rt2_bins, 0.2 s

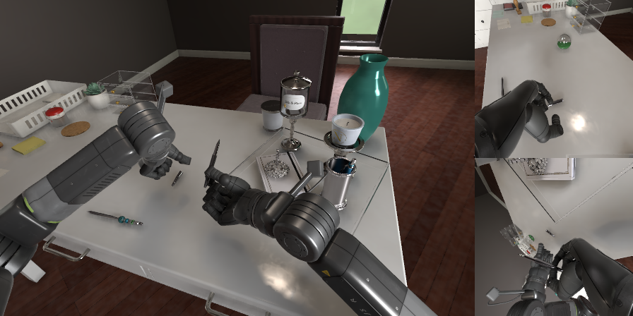R 494 239 151, 20 92 33, 30 26 -92, 0, tips 17 36 106, 19 54 107, 6 45 63, -10 43 56, -22 42 51. L 578 360 80, 51 -25 -82, -2 -96 28, 14, tips 17 -27 106, 17 -68 107, 6 -44 74, -10 -40 66, -22 -39 59. Camera 187 34 479, 71 30 -63, 34 -94 -7

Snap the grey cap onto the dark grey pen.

0 128 128 128 128 128 128 255 128 128 128 128 128 128 128 128 128 128 128 128 128 128 128 135 140 109 155 133 134 218 128 128 128 128 128 128 128 128 128 128 128 128 128 128 128
